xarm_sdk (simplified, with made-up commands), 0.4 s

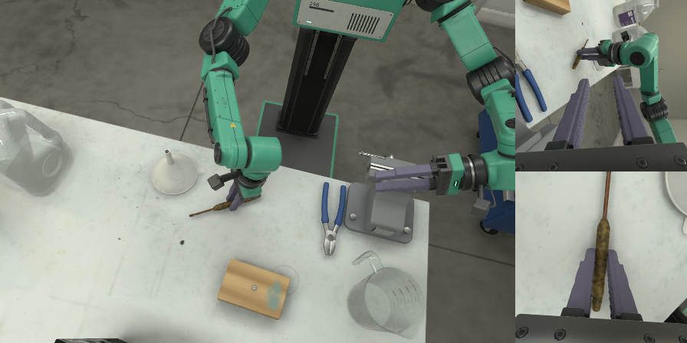R 593 -181 15, 13 -23 -96, -87 -50 0, 14. L 560 113 213, 16 -92 -35, -14 -37 92, 30. Camera 886 -117 836, -43 -2 -90, -19 98 7
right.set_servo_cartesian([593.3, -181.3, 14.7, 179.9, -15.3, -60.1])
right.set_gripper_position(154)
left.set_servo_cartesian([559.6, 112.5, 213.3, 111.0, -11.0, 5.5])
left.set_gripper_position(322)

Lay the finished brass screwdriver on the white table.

right.set_servo_cartesian([592.7, -180.0, 13.8, 179.9, -15.3, -60.2])
right.set_gripper_position(403)
left.set_servo_cartesian([559.6, 112.6, 213.5, 111.0, -11.0, 5.5])
